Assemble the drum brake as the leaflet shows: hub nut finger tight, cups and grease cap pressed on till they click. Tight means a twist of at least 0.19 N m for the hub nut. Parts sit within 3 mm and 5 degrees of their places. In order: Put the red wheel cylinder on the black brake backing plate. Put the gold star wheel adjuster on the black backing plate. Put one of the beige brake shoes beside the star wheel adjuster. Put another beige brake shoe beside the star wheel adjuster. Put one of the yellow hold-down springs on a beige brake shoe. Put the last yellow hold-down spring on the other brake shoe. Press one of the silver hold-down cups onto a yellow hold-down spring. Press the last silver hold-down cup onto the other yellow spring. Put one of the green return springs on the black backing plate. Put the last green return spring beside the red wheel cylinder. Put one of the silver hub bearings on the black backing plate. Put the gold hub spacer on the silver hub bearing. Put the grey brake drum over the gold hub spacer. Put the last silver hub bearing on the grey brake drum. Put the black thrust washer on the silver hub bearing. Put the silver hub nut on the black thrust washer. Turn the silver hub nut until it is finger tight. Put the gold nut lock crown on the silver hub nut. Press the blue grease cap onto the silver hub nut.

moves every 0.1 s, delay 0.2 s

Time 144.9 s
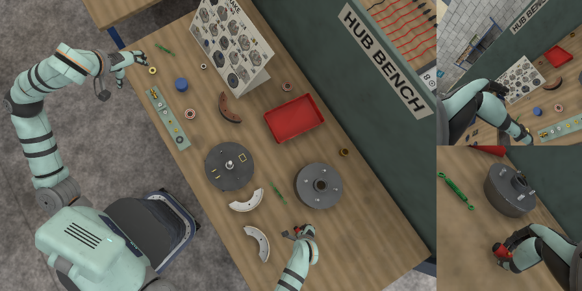C579 R580799215483598487578521558016t513524604i520553605m505553605e524736149 L437688336500600500430500428080t513510603i518411604m503410605e361689315

R475481531500502500500
R469491539
R468497542500501500500
R467499543500502500500e506503530
R466499543e505503532
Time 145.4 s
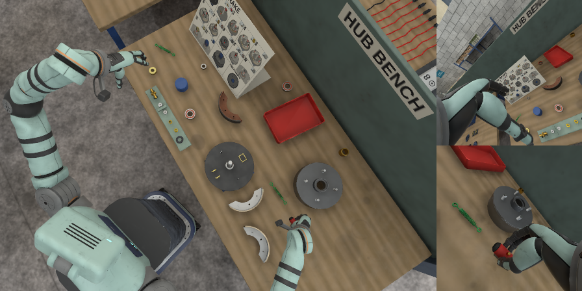C579 R569789230483598488580521557016t512524604i520553605m505553605e526734156 L437688336500600500430500428080t513510603i518411604m503410605e361689315

R466499543500501500500e504505536
R466500543501502500500e502506538
R467500543
R467500543500501500500
R466500543500501500500
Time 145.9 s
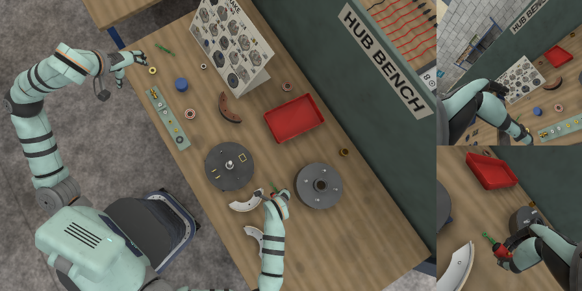C579 R553790252483598488581521554016t512524604i520553605m505553605e528735171 L437688336500600500430500428080t513510603i518411604m503410605e361689315

R466499542500502500500
R467499542
R468500542501501500500
R469499538501501500500
R473500533501501500500
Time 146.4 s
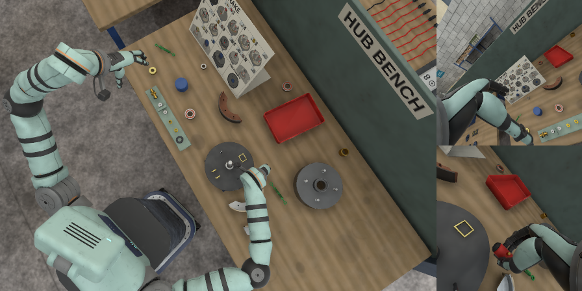C579 R535791276482598488583522552016t512524604i520553605m505553605e524738194 L437688336500600500430500428080t513510603i518411604m503410605e361689315

R482503522501501500500
R490505511
R496505503
R499503500
R499501499
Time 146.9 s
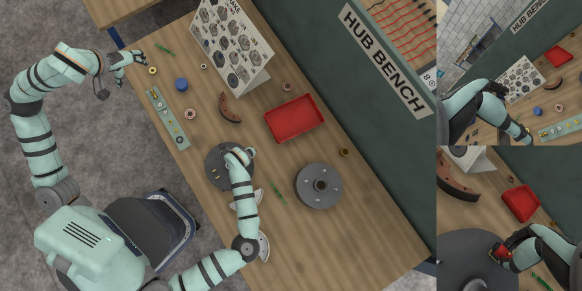C579 R523793292482598489584521550016t512524604i520553605m505553605e517740210 L437688336500600500430500428080t513510603i518411604m503410605e361689315

hold
hold
hold
hold
hold
hold
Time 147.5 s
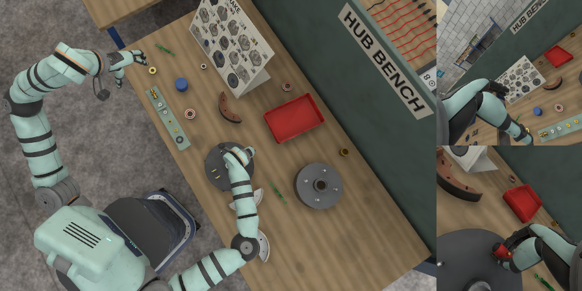C579 R523795292482598489584521551016t512524604i520553605m505553605e517740210 L437688336500600500430500428080t513510603i518411604m503410605e361689315

hold
hold
R501498498
hold
R500498498
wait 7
R499499499500501499500
R500499499501501498500
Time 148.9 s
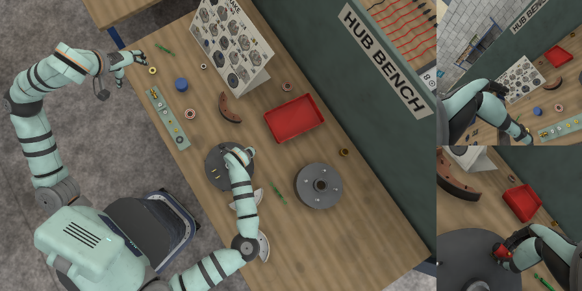C579 R523795292482598489584521551016t512524604i520553605m505553605e517740210 L437688336500600500430500428080t513510603i518411604m503410605e361689315

R500500499502501499500
R500501499502501499500
R500503499502501499500
R500504498
R500502498
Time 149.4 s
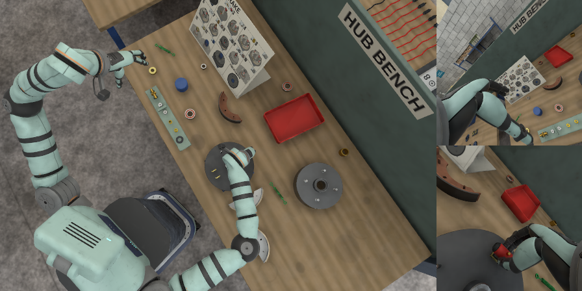C579 R524796293484598492585518549016t512524604i520553605m505553605e518741209 L437688336500600500430500428080t513510603i518411604m503410605e361689315

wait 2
Rt502511497i500494498m500495498
Rt501500500i500499500m500499500
Rt500499500i500501500m500501500
Rt500499500i499502500m500502500
Rt500499500i500502500m500502500
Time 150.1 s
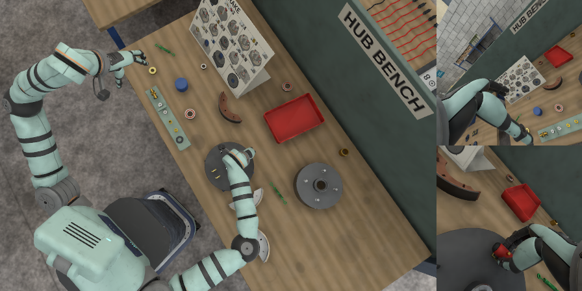C579 R524797292484598492585518549019t513522605i520553606m505554605e518742209 L437688336500600500430500428080t513510603i518411604m503410605e361689315

Rt500498500i500503500m500503500
Rt500496500i500505500m500504500
Rt500497500m500504500
hold
hold
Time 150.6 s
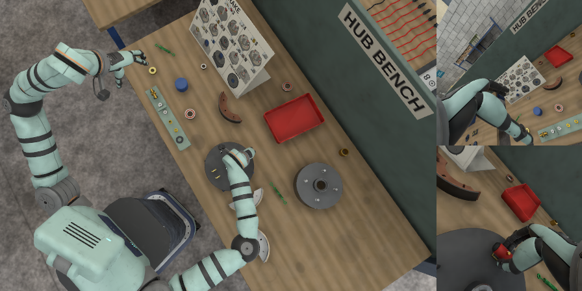C579 R524797292484598492585518549026t513520604i520558606m505558605e518742209 L437688336500600500430500428080t513510603i518411604m503410605e361689315

hold
hold
R499488499
R499477498t500498500i500502500m500502500
R500473493500496499500t500492500i500508500m500508500
R501475488500491499500t500489500i500510500m500511500
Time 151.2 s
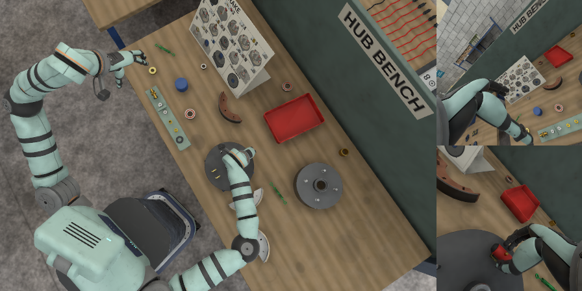C579 R524793292484598493585518549030t513518604i520560606m505560605e518740209 L437688336500600500430500428080t513510603i518411604m503410605e361689315

R501484484501487499500
R502494480501484499500t500495500m500504500
R502499479501483499500
R502500479501482499500
R502500479501482499500
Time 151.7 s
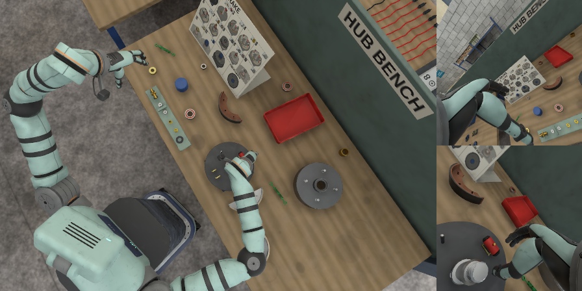C579 R524786284489599491571514569050t513508605i520570606m505571605e523738197 L437688336500600500430500428080t513510603i518411604m503410605e361689315

R502500479501483499500e507501474
R502500479501483499500
R502500479501483499500
R502499479502483499500
R502500478502483500500
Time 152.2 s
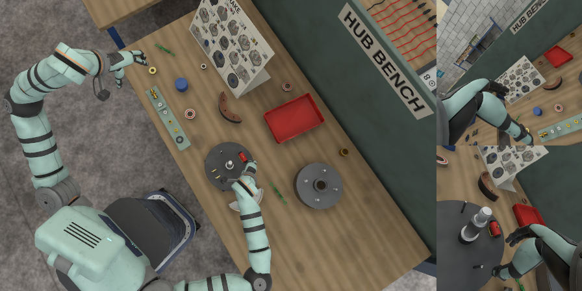C579 R526787274494599490547511588051t513507605i520570606m505571605e526738185 L437688336500600500430500428080t513510603i518411604m503410605e361689315

R502500478502483500500
R502500479502483500500
R501499479501483500500
R502499479501482500500
R502500479502482500500
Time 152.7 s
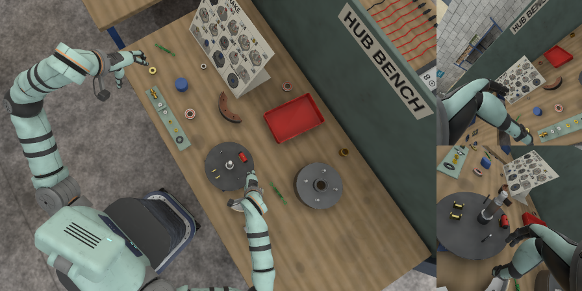C579 R527788263499600493516507598051t513507605i520570606m505571605e527740170 L437688336500600500430500428080t513510603i518411604m503410605e361689315

R502500479502483500500
R502500479502483500500
R502500480502483500500
R502500479502482500500
R502501479501483501500
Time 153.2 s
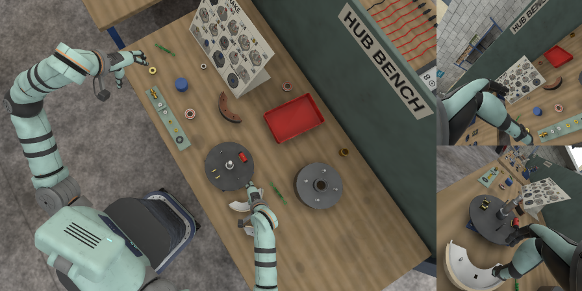C579 R529788250501600498480503598051t513507605i520570606m505571605e526740157 L437688336500600500430500428080t513510603i518411604m503410605e361689315

R501506482501485501500
R501511486501488500500
R500513492500493500500
R499512496
R499508498
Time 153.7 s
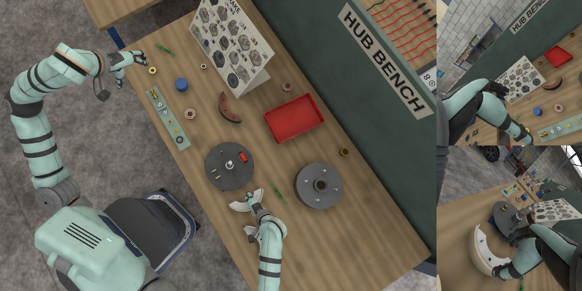C579 R530793242500600500457500590051t513507605i520570606m505571605e525743152 L437688336500600500430500428080t513510603i518411604m503410605e361689315

R499504500
R499501500
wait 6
R499498500
hold
R498499500
hold
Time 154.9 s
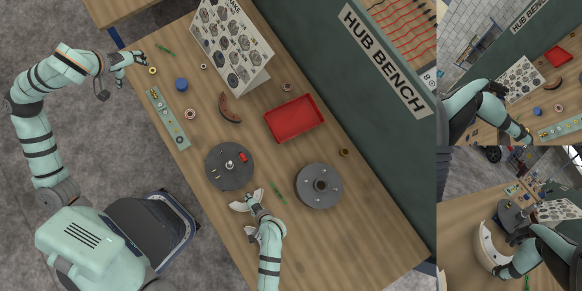C579 R530796242500600500456501590051t513507605i520570606m505571605e524744152 L437688336500600500430500428080t513510603i518411604m503410605e361689315

hold
hold
hold
Li501500500m501500500
Li502500500
Lm502500500
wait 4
L497510502500501500500t500498501i500505501m500503500
L496523506500502500500t500492501i500511501m500508500
R499498500 L494535511500502500500t500488501i500514501m500512500
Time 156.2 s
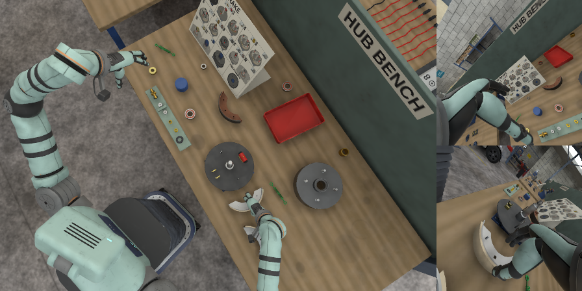C579 R530796242500600500456501590051t513507605i520570606m505571605e524745152 L437688336500600500430500428080t513510603i520411604m506411605e361689315

L493543513500503500500t500489501i500512500m500512500
L492547514500504500500t500491500i500511500m500512500
L492548514499504499500t500495499i500511500m500512500
L492548514499503499500t500497498i500504500m500511500
L492548514500503500500t500492499i500505500m500505500
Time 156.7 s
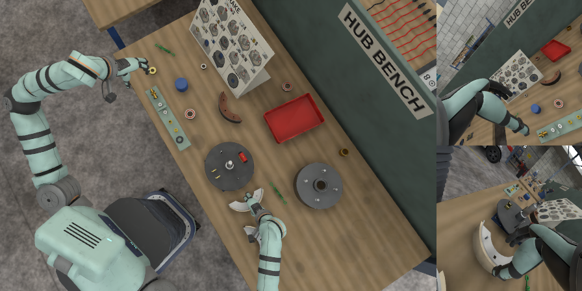C579 R530796242500600500456501590051t513507605i520570606m505571605e524745152 L434711343500600500426500433054t513496606i520430606m506427605e350702320

L493548513500504500500t500498500i500501500m500501500
L493548513500504500500t500490500i500508499m500505499
L493548514500503500500t500498500i500501500m500502500
L493548514500503500500t500495500
L493548514500503500500t500491498i500502499m500504499
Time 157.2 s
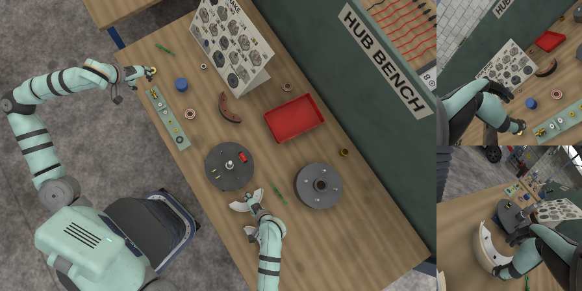C579 R530796242500600500456501590051t513507605i520570606m505571605e524745152 L431736350500600500422500437041t513490605i520437605m505435605e342711321

L493548514500504500500t500498500i500499500m500499500
L493548513500504499500m500499500e498511502
L493548513500503499500
L493548514500503500500
L493548513500503500500
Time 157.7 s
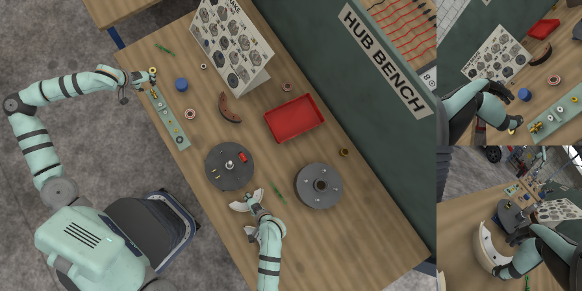C579 R530796242500600500456501590051t513507605i520570606m505571605e524745152 L428764358500600500418500443033t513484604i520438605m506437605e338718322

L493543512501503500500
L494537511501503500500
L496526507
L497516504500501499500
L498508502
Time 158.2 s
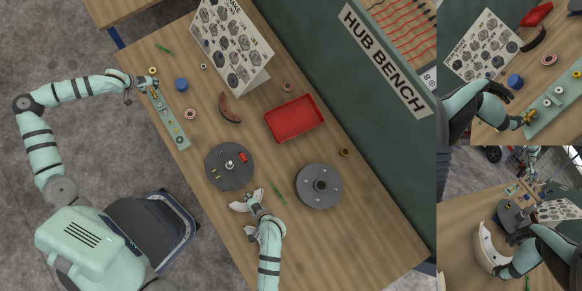C579 R530796242500600500456501590051t513507605i520570606m505571605e525745152 L425789365500600500415499448035t513485604i520437605m506437605e339726324

L499503500
hold
hold
hold
hold
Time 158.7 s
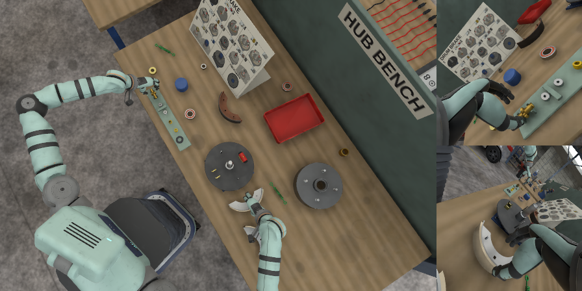C579 R530796242500600500456501590051t513507605i520570606m505571605e524745152 L424794367500600500414500448035t513485604i520437605m506437605e340729324

hold
hold
hold
L499497499
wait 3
L499506499
L499514499501501501500
L500517499
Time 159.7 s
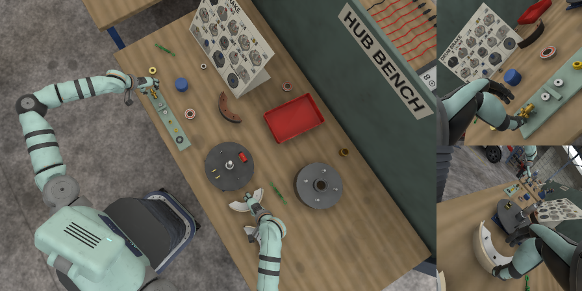C579 R530796242500600500456501590051t513507605i520570606m505571605e525745152 L424794367500600500414500448035t513485604i520437605m506437605e340729324

L500516499
L499512499
L499509499
hold
hold
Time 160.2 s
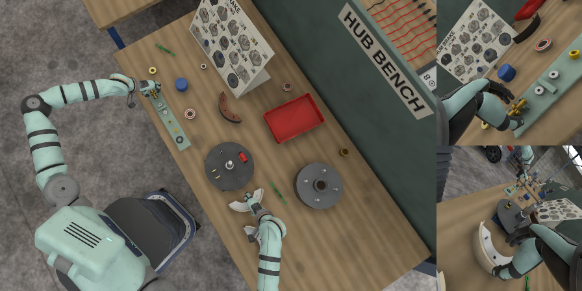C579 R530796242500600499456501590051t513507605i520570606m505571605e525745152 L424803367500600500414500449035t513485604i520437605m506437605e342733325

hold
L500499499t500495500i500505500m500505500
hold
Lt500495500i500505500
L499498499t500496500i500506500m500505500
Lt500496500i500505500
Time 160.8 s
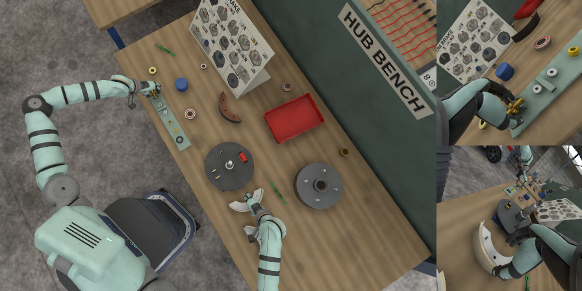C579 R530796242500600500456501590051t513507605i520570606m505571605e525745152 L424804367499600500414500449027t513481605i520441605m506441605e342733325

Lt500496500i500506500m500505500
Lt500496500i500501500m500505500
Lt500498499i500502499m500501499
Lt500494498i499504498m500502498
Lt500493498
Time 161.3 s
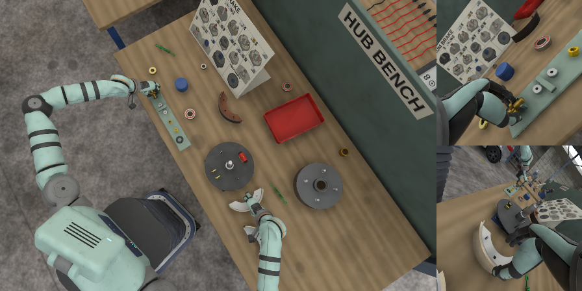C579 R530796242500600500456501590051t513507605i520570606m505571605e524745152 L424804367500600500414500449019t513477605i520446606m506446606e342733325

Lm500503499
hold
Li500502500m500504499
hold
hold
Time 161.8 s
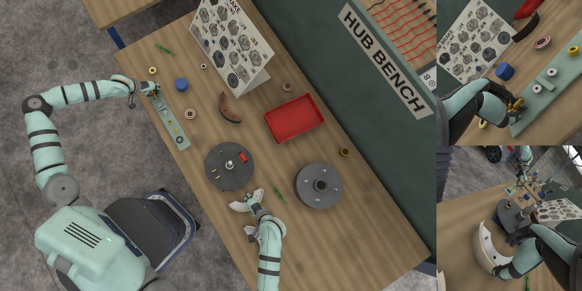C579 R530796242500600500456501590051t513507605i520570606m505571605e524745152 L424804367499600500414500449017t513476604i520448605m505445605e342733325

L500487499
L501476498
L506472490
L513474481
L522483471t501493499i499503500m500505499e510493503
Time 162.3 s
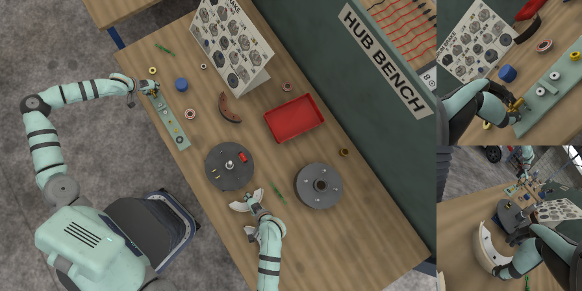C579 R530796242500600499456501590051t513507605i520570606m505571605e524745152 L424800367499600500414500449017t513476604i520448605m505445605e341731325

L528492462t501492498i499503499
L530497459t501491498i499504499m500506498
L531498459t501490498
L531497459t501489497i499504499m500506498
L530497459i499505499
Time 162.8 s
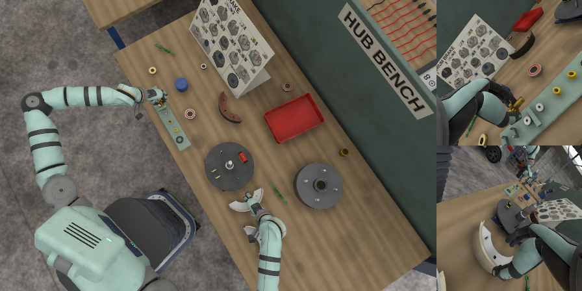C579 R530796242500600499456501590051t513507605i520570606m505571605e524745152 L436793350499600501414500449016t513476604i520448605m505446605e346728326

L530497458t500490497m500506498
L530497458i499507498
L530497459
L530497459e541504501
L530497460
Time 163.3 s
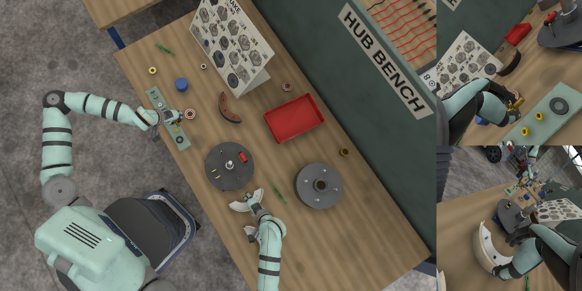C579 R530796242500600499456501590051t513507605i520570606m505571605e524744152 L455792326499600501414500449014t513474604i520448606m505448605e365733330

L530497460
L529498459
L529497459
L530497459
L530497460
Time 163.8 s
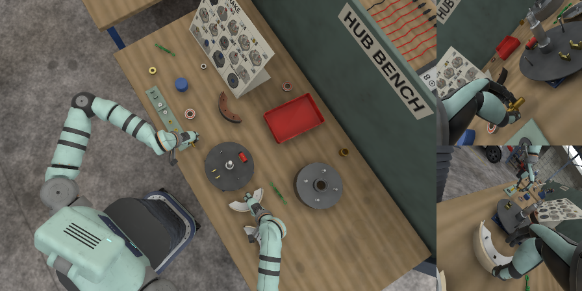C579 R530796242500600499456501590051t513507605i520570606m505571605e524744152 L470791306499600500414500449014t513474604i520448605m505448605e384735328

L529497460
L528497460
L525497464e537498477
L520498471
L512502481t502490497
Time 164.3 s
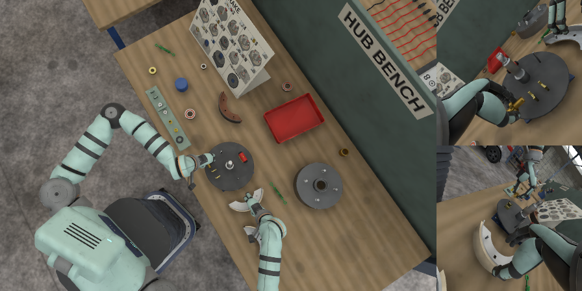C579 R530796242500600500456501590051t513507605i520570606m505571605e524744152 L489791282499600500414499449014t513474604i520448605m505448605e413735315

L506505491
L501505497t502492498i499506498
L499503499t501493498i499505498m500503499
hold
hold
